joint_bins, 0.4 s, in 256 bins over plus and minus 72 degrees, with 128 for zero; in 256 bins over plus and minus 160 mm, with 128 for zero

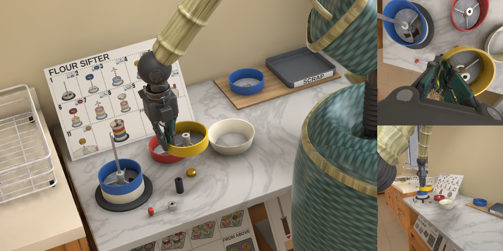R joints 145 12 24 115 -36 -41 76, 654 -103 183, 1 0 -100, -55 -83 0, 8. Torso joints 628. Camera -258 927 1208, 51 -63 -58, -82 -56 -11

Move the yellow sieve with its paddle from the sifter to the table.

127 127 116 144 119 148 133 0 128
